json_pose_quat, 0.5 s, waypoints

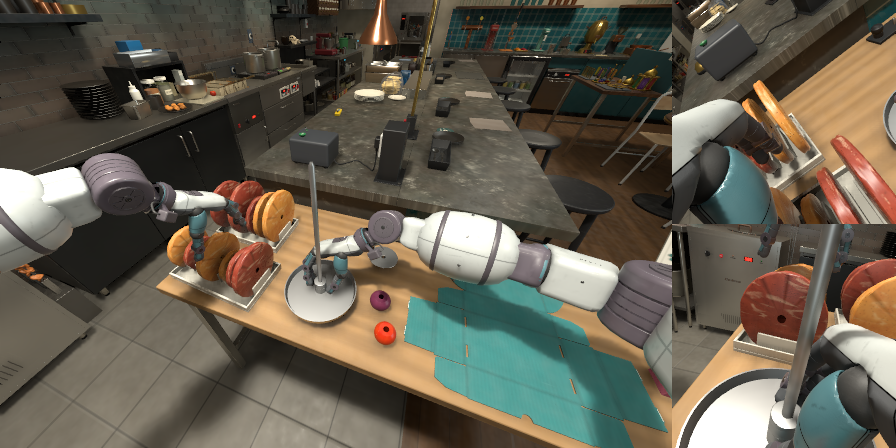R 608 91 58, -34 24 -91, 33 94 12, 39, tips 21 28 153, 30 88 154, 6 88 154. L 641 360 182, 1 0 -100, -94 35 -1, 119, tips 21 14 152, 30 -130 153, 6 -130 155. Base. Head 6 41. Camera 222 8 624, 75 8 -66, 10 -99 0
{"right": {"position": [0.608, 0.091, 0.058], "rotation": [0.192, -0.154, -0.965, -0.093], "gripper": 0.039, "thumb": [0.021, 0.028, 0.153], "index": [0.030, 0.088, 0.154], "middle": [0.006, 0.088, 0.154]}, "left": {"position": [0.641, 0.360, 0.182], "rotation": [0.003, -0.569, 0.822, -0.003], "gripper": 0.119, "thumb": [0.021, 0.014, 0.152], "index": [0.030, -0.130, 0.153], "middle": [0.006, -0.130, 0.155]}, "base": [0.000, 0.000, 0.000], "head": [0.101, 0.720]}

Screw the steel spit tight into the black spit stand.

{"right": {"position": [0.607, 0.092, 0.059], "rotation": [0.209, 0.217, -0.953, 0.012], "gripper": 0.032, "thumb": [0.021, 0.033, 0.153], "index": [0.030, 0.084, 0.154], "middle": [0.006, 0.083, 0.154]}, "left": {"position": [0.641, 0.361, 0.182], "index": [0.030, -0.130, 0.154], "middle": [0.006, -0.130, 0.154]}, "head": [0.103, 0.720]}
